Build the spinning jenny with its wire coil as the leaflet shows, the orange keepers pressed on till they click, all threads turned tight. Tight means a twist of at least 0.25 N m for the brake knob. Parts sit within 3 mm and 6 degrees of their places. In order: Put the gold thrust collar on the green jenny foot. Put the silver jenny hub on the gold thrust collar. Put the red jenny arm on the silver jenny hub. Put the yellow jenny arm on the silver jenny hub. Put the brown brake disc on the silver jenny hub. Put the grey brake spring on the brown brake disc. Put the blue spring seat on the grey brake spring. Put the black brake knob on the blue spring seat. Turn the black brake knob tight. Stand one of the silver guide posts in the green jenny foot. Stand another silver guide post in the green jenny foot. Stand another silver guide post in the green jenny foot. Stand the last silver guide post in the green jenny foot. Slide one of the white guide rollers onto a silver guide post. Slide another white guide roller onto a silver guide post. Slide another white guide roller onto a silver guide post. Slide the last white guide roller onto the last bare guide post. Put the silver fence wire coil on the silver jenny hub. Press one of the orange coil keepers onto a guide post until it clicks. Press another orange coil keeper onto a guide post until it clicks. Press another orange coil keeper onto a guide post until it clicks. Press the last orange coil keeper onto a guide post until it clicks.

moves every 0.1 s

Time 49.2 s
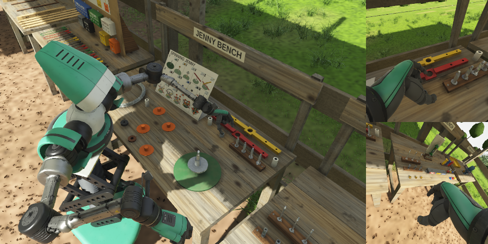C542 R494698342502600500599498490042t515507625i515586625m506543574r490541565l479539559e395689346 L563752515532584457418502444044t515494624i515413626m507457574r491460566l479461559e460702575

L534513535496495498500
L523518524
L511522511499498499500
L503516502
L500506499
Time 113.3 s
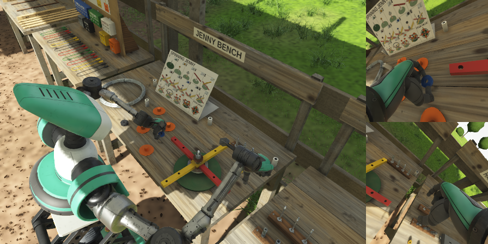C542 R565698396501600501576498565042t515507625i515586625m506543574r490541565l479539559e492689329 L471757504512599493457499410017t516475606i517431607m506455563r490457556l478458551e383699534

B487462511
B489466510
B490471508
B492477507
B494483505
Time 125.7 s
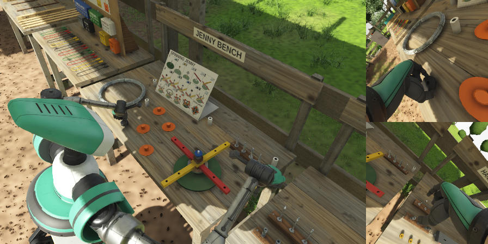C542 R570698385501600501574498567042t515507625i515586625m506543574r490541565l479539559e501689313 L414765541500600500538500407024t515482624i516428625m506456571r490460563l479460556e340698508

L503486496m500500497l500500498
L508478490i501522494m500500497r500499497l500500498
L520477477500501500500
L530481466m500500497r500499497l500499498e527496512
L535484460500502501500
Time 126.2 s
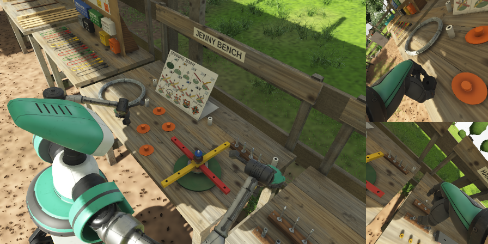C542 R570698385501600501574498567042t515507625i515586625m506543574r490541565l479539559e501689313 L421757533500600500537500407024t515481624i514428625m506456566r490459558l478460553e346697510

L535485461m500500497r500499498l500499498
L529489466
L520492475500501500500
L510496486m500499499r500499499
L504498495
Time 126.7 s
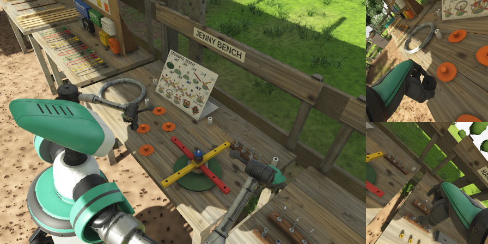C542 R570698385501600501574498567042t515507625i515586625m506543574r490541565l479539559e501689314 L434751518499600501535501406024t516481624i514428625m506456563r490458556l478459551e360696514

hold
hold
hold
B502502496
B507506485
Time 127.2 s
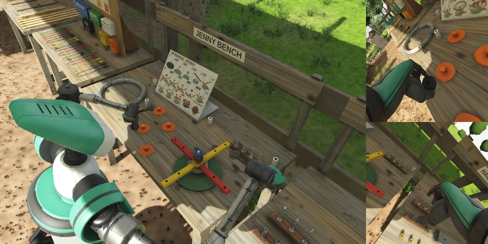C542 R570698384501600501575498567042t515507625i515586625m506543574r490541565l479539559e501689314 L435751518500600500534501406024t516481624i514428625m506455563r490457556l478459551e361696515

B515511469
B524516452
B531521439
B535524431
Lt500479495 B536525426
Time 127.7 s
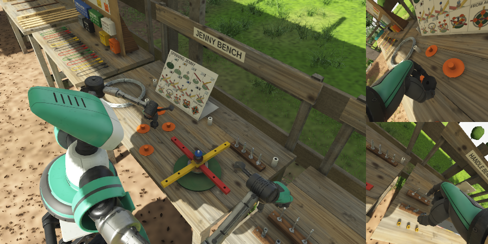C542 R572698368501600501585498553042t515507625i515586625m506543574r490541565l479539559e491689310 L461751523500600500518500402024t516481624i514428625m506455563r490457556l478459551e388696532

B536524426
B534523430
B530520440
B524517452
B516511468
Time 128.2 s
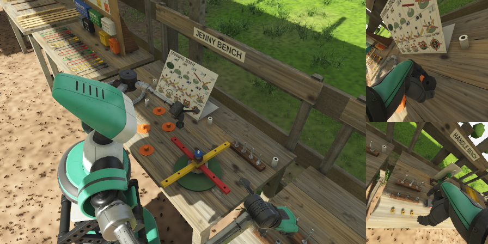C542 R571699346501600501595498532042t515507625i515586625m506543574r490541565l479539559e478689308 L499752523499600500494500400024t514481624i514428625m506455563r490457556l478459551e428696548

B507506484
L497498498500500499500
hold
hold
hold
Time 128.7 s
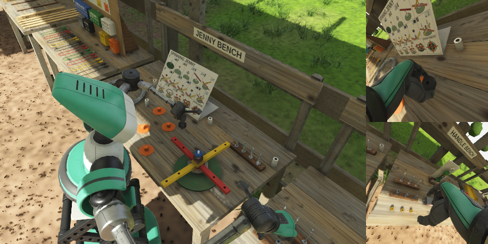C542 R569698344502600501595498530042t515507625i515586625m506543574r490541565l479539559e477689308 L501751522500600500493500400024t514481624i514428625m506455563r490457556l478459551e432696549

hold
hold
hold
L502493488
L506487476500501500500
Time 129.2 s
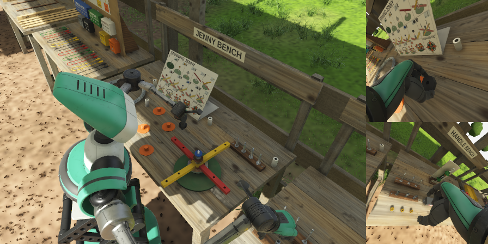C542 R569698344502600501595498530042t515507625i515586625m506543574r490541565l479539559e477689308 L501750519500600500492500400024t514481624i514428625m506455563r490457556l478459551e433696549

L511481462e534491488
L513478455500501500500e540481483
L513475450500501500500e543469477
L512474450500501500500e541466473
L513474450500502500500e538466469
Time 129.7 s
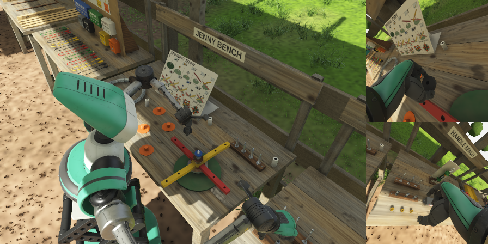C542 R570698344502600501595498530042t515507625i515586625m506543574r490541565l479539559e477689308 L508739496500600501491501400024t514481624i514428625m506455563r490457556l478459551e453685539

L513475451e534463465
L513474451499502500500e528457459
L513474450e523455455
L513474450e517456453
L513474450499501500500e512457448
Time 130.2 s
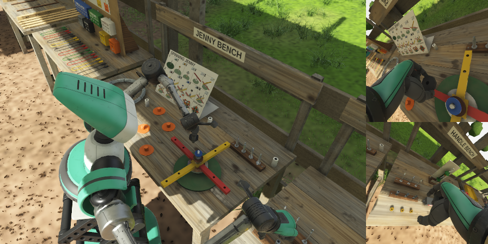C542 R570698344502600501595498530042t515507625i515586625m506543574r490541565l479539559e477689308 L514726471500600501488500401024t514481624i514428625m506455563r490457556l478459551e467665518

L512476451500502500500e507461446
L512481454e505471449
L509497467e506488466
L505513483499501500500
L502514496
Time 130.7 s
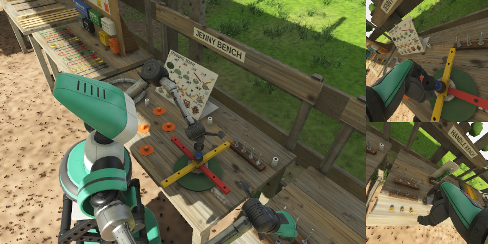C542 R570698344502600501595498530042t515507625i515586625m506543574r490541565l479539559e477689308 L519724454500600501486501401024t514481624i514428625m506455563r490457556l478459551e471654498

L500507500
hold
L499499500
hold
L500501502
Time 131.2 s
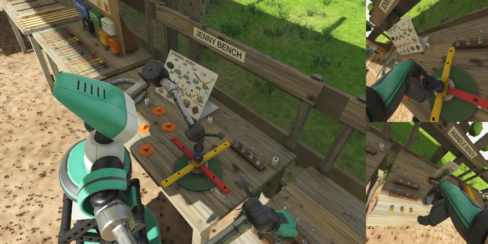C542 R570698344502600501595498530042t515507625i515586625m506543574r490541565l479539559e477689308 L519725454500600500486500401024t514481624i514428625m506455563r490457556l478459551e471655498

L500504503
L500505504499500499500
L500503502
hold
hold
hold
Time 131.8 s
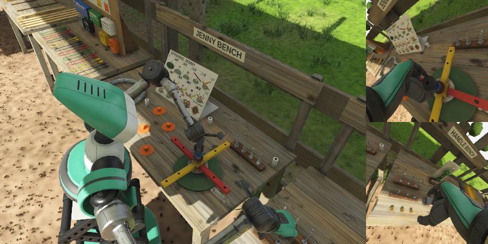C542 R570698344502600501595498530042t515507625i515586625m506543574r490541565l479539559e477689308 L519726455501600499486499401024t514481624i514428625m506455563r490457556l478459551e471655499

L499502500500500501500
L499505500
L500506500501500501500
L500505500
L500505500
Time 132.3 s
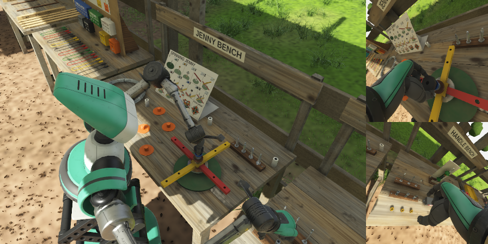C542 R570698344502600501595498530042t515507625i515586625m506543574r490541565l479539559e477689308 L519728455499600500486500401024t514481624i514428625m506455563r490457556l478459551e472656498

L499505500
hold
hold
L500500500500508500500
L500500500500518500500
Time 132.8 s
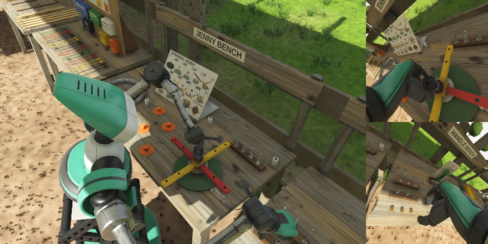C542 R570698344502600501595498530042t515507625i515586625m506543574r490541565l479539559e477689308 L519730455499600500483500401024t514481624i514428625m506455563r490457556l478459551e472657499

L500500500500533500500e488494519
L500500499499545500500
L500500499500553500500
L500501499500554500500e476503543
L500501499500554500500
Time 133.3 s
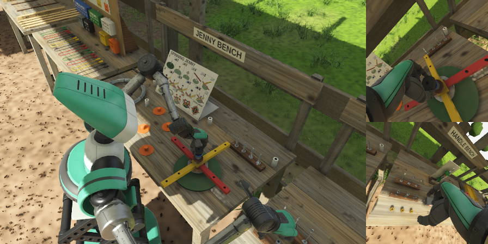C542 R569698344502600501595498530042t515507625i515586625m506543574r490541565l479539559e477689308 L519730455499600500415499448025t514481624i514428625m506455563r490457556l478459551e464656514

L499501499500554500500
L499501500500555500500e472522544
L499501500500554501500
L499501500500552501500
L499501500499549501500e485524523
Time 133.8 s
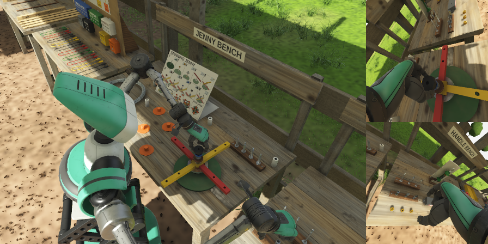C542 R570698344502600501595498530042t515507625i515586625m506543574r490541565l479539559e477689308 L519729454499600501404499529024t515481624i514428625m506455563r490457556l478459551e451666534

L499501500499548500500
L499502500499547500500
L499502501499548501500
L499502501500550502500
L499502500500552501500
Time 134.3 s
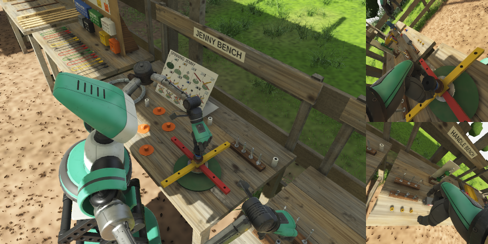C542 R569698344502600501595498530042t515507625i515586625m506543574r490541565l479539559e477689308 L518729454500600501466500594024t515481624i514428625m506455563r490457556l478459551e453679538

L499502500500554501500
L499502501500555502500e534517476
L499502501500555502500
L499502501500555502500e536507464
L499502501501555501500
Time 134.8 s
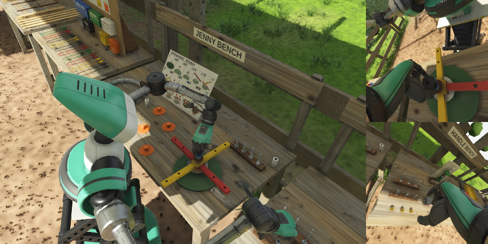C542 R569698344502600501595498530042t515507625i515586625m506543574r490541565l479539559e477689308 L518729455500600499548500588024t515481624i514428625m506455563r490457556l478459551e468687526

L499501501501556501500e532501457
L499501501501556501500
L500501500501547502500e520497463
L500501500501528502500
hold
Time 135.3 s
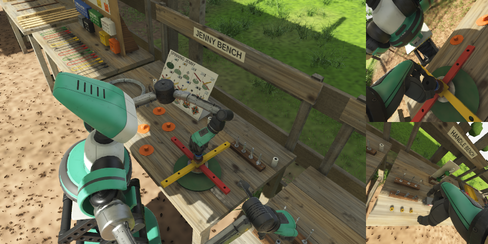C542 R570698344502600501595498530042t515507625i515586625m506543574r490541565l479539559e477689308 L518729455500600499596501527024t515481624i514428625m506455563r490457556l478459551e479686510

hold
L499501500
hold
L499501500501500500500t500482497i504519496
L499501500501499500500t500493499i502508499
L499501500501497500500t500501500i499500500
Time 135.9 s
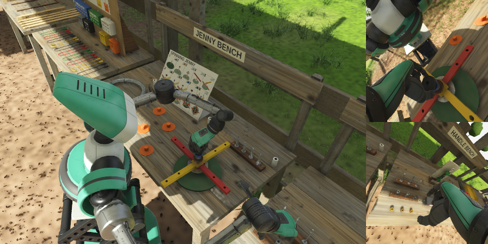C542 R569698344502600501595498530042t515507625i515586625m506543574r490541565l479539559e477689308 L518730455500600499597500525025t515482624i515428625m506455563r490457556l478459551e479686509

L500501500501488501500i499499500
L500501500501477501500t501501500i499498500
L500501500500463500500t501502500i500498500e485501527
L499500500500451500500t501504500i500496500m500500501
L499499501500443500500t501506500i501493500m500501505r500502503l501502503e469497543
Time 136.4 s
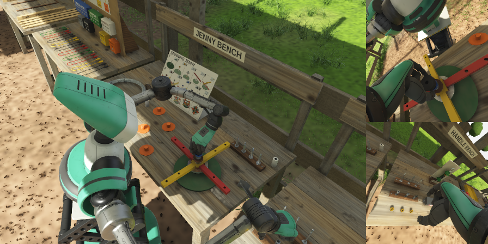C542 R570698344502600501595498530042t515507625i515586625m506543574r490541565l479539559e477689308 L518730455500600500580500560030t515485624i514424626m506455563r490457556l478459551e474687519

L499499501500441500500t500503500m500500506r500502506l501502505
L499499500499441500500t500500501i501497500m500500506r500502505l500501504e461491539
L499499500499441500500t500499500i500501500m500500506l500500502
L500498500499442499500t500499500i500501500m500501505r500500502l500500502
L499499500500444499500r500500502e468477518
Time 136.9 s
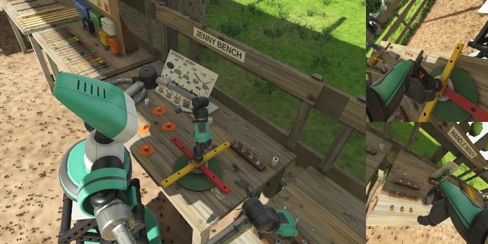C542 R569698344502600501595498530042t515507625i515586625m506543574r490541565l479539559e477689308 L518730455499600501482499598035t515488624i515419626m506456572r490460562l478461556e456683537

L499498499500447499500m500500502r500500502e474468508
L499498499499450499500r500500502l501500502
L500500499499452500500r500500502
L501499500500453500500r500500502e499471488
L501499500500453500500l500500501e505466480
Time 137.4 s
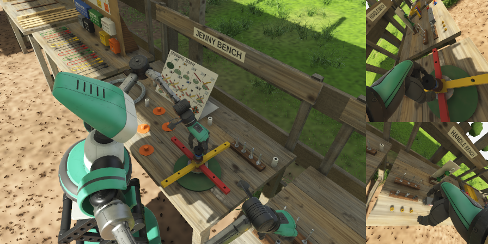C542 R570698344502600501595498530042t515507625i515586625m506543574r490541565l479539559e477689308 L518730455499600500413499550035t515487624i515419626m506456574r490460565l479461559e449669537

L500499500500450500500
L500498499500445500500e521468463
L500499499501442500500
L501499500501441500500e530476448
L500500500501441500500
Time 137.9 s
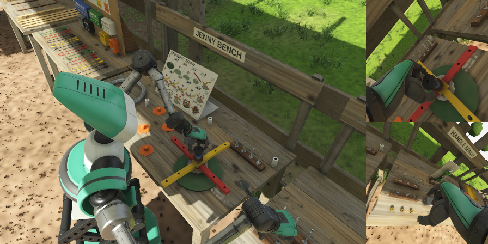C542 R569698344502600501595498530042t515507625i515586625m506543574r490541565l479539559e477689308 L518730455499600499409499460035t515488624i515419626m506456574r490460566l479461559e458654519

L500499500501440500500e528491448
L499500499501441501500
L499500499501441501500e524504456
L499500499500441501500
L499500499500442501500e518511470
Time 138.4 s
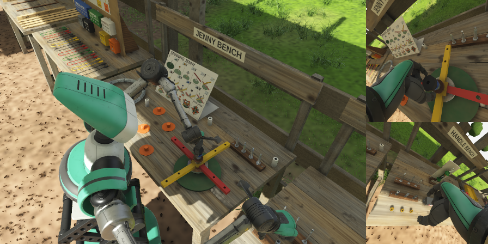C542 R570698344502600501595498530042t515507625i515586625m506543574r490541565l479539559e477689308 L518730455500600500487500401035t515488624i515419626m506456574r490460566l479461559e471654497

L499500499500458501500
L499499499500480500500
L499500500500495500500
hold
hold
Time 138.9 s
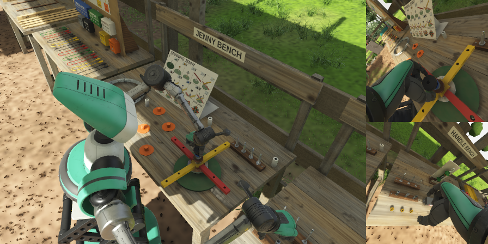C542 R569698344502600501595498530042t515507625i515586625m506543574r490541565l479539559e477689308 L518730455499600500525500403035t515488624i515419626m506456574r490460566l479461559e474656492

hold
L501498499500499500500t500499500i500501500
L502497499500498499500t500493500i500507500
Lt500488500i500512500
L500499500500501500500t500492500i500508500
L500500500500508500500i501505499m500500499
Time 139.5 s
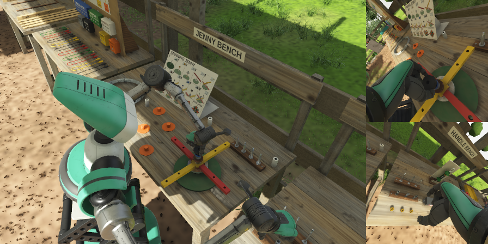C542 R570698344502600501595498530042t515507625i515586625m506543574r490541565l479539559e477689308 L518729455500600500527500404025t515481625i515425626m506456574r490460566l479461559e474656491

L500500499500517500500t501489498i502513497m500500497r500500497l500500498
L500500500500532500500t501481496i503520495l501500497
L500500500500546500500t501481495i502521495m500500497r500500497e486489520
L500499500500553500500t501479495i503523494m500500497r500500497l501499497
L500499500500554500500m500500497r500500497
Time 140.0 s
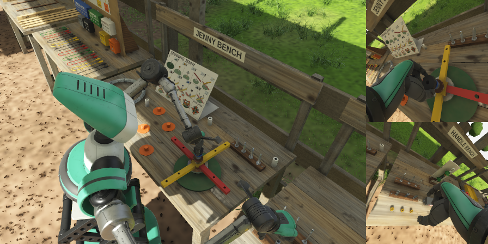C542 R569698344502600501595498530042t515507625i515586625m506543574r490541565l479539559e477689308 L518729455500600500477500403023t515479624i515426625m506456571r490460563l479461557e469653499

L500500500500554500500m500500497r500500497l500500498e479498539
L500500500500555500500i502523494m500500497r500500497l500500498
L500500500501555500500e474507545
L500500500500554500500m500500497r500499498l500499498
L500500500500554500500
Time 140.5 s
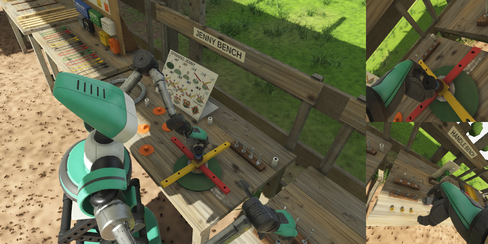C542 R569698344502600501595498530042t515507625i515586625m506543574r490541565l479539559e477689308 L518729455499600500407500463023t515480624i514426625m506456566r491460558l479460553e457655521

L500500500500554500500e475525541
L500500501500552500500m500499498r499499499l500499499
L500500500500549500500
L500501500500547500500
L501501500499546500500r500499499
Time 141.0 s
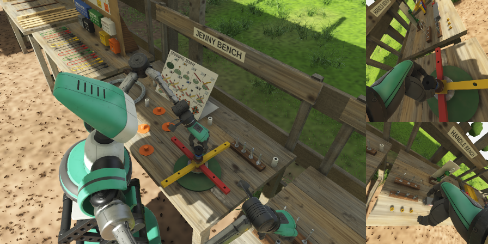C542 R569698344502600501595498530042t515507625i515586625m506543574r490541565l479539559e477689308 L518729455500600501413499549024t516480624i514427625m506455563r490459557l478458551e449668536

L501501500499547500500e511542510
L500501500500549500500
L500501500500552501500
L500501500500554501500t499478495r500499499
L500501500500555501500
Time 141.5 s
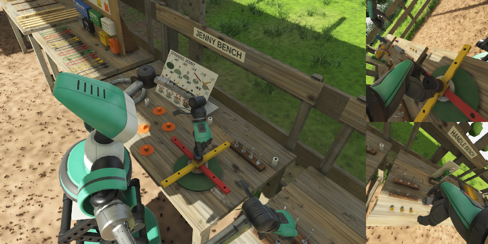C542 R569698344502600501595498530042t515507625i515586625m506543574r490541565l479539559e477689308 L518729455500600500488500599024t517480624i514427625m506455563r490458556l478458551e457684536

L500501500500556501500e537512469
L500501499501556501500
L500501499501556501500e535502459
L500501499501556501500t498478495e531496457
L500501499501556501500
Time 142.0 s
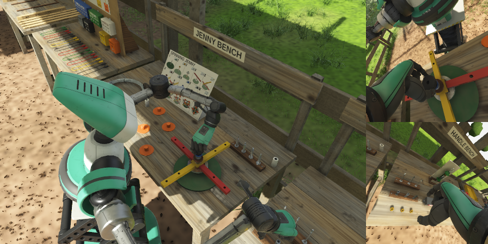C542 R569698344502600501595498530042t515507625i515586625m506543574r490541565l479539559e477689308 L518729455501600499574500567024t517480624i514427625m506455563r490457556l478458551e474687519

L500501499501549501500e521496462
L500500499501530501500
hold
Lt497478494
hold
